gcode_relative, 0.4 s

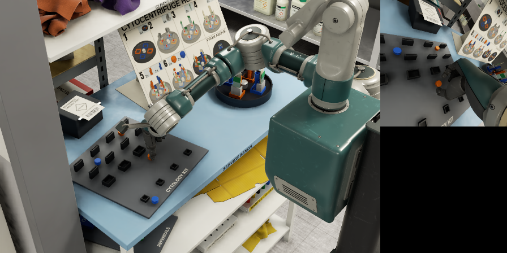R 541 47 45, 0 2 -100, 85 -53 -1, 18, tips 15 24 125, 16 70 125, 6 43 74, -10 40 66, -21 39 60. Base. Camera -343 833 1113, 52 -56 -64, -74 -68 0

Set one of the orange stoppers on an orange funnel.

G91 G1 X0.2 Y0.1 Z-12.6 A0.0 B0.0 C0.0 S9.8
M100 (thumb) 0.1 5.7 0.0
M100 (index) 0.0 -5.2 0.1
